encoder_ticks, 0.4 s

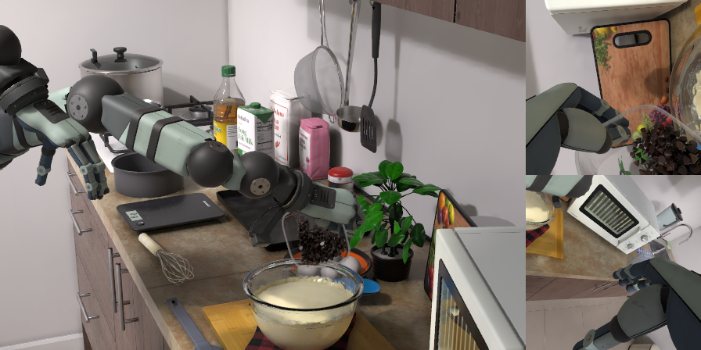R joints 157 8 71 99 71 -27 0, 436 -3 359, 0 0 -100, 100 0 0, 81, tips 13 -10 103, 18 89 104, 3 90 105, -11 90 102. L joints 118 -3 8 51 48 -10 -37, 711 334 206, 1 70 -71, -99 -11 -12, 0, tips 13 -34 104, 18 -44 106, 3 -43 105, -11 -39 102. Torso joints 783. Camera 1136 -904 751, -40 86 -33, 91 42 -1
3836,2137,2858,3171,2858,1738,2053,81,13,-10,103,18,89,104,3,90,105,-11,90,102,3386,2009,2134,2631,2595,1930,1629,0,13,-34,104,18,-44,106,3,-43,105,-11,-39,102,783

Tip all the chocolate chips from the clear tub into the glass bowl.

3836,2137,2858,3171,2858,1738,2053,81,13,-10,103,18,89,104,3,90,105,-11,90,102,3313,1920,2053,2550,2661,1917,1589,0,13,-61,89,15,-24,96,3,-42,104,-9,-34,99,783
